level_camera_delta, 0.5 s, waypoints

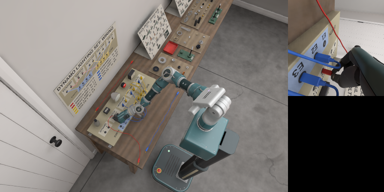R -189 1444 568, -75 56 35, -44 -3 -90, 0, tips 13 41 124, 16 55 126, 6 45 63, -10 43 56, -22 42 51. Base. Camera 1482, 2 89 46, 100 -2 0

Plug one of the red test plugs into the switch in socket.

R510481492495504497515t502485500i499513499m500499510r500497509l501497508 B500500500
